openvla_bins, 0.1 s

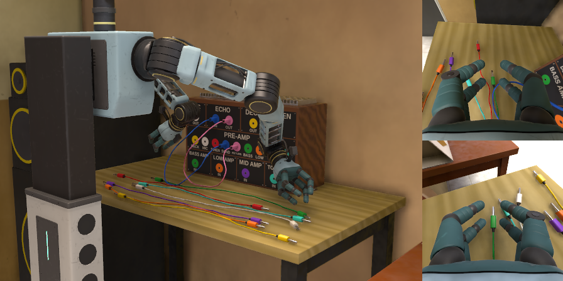R 269 164 1614, 36 69 -63, -90 8 -43, 25, tips 19 -21 131, 19 21 131, -19 20 131, -19 -20 131. L -190 12 1974, -50 49 72, 73 -22 65, 24, tips 19 20 131, 19 -20 131, -19 -20 131, -19 20 131. Base. Camera 511, 0 -98 -18

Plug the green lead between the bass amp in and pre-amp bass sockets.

128 128 128 128 128 128 57 128 128 128 128 128 128 128 128 128 128 128 128 130 141 134 126 123 133 55 128 128 128 128 128 128 128 128 128 128 128 128 128 128 128
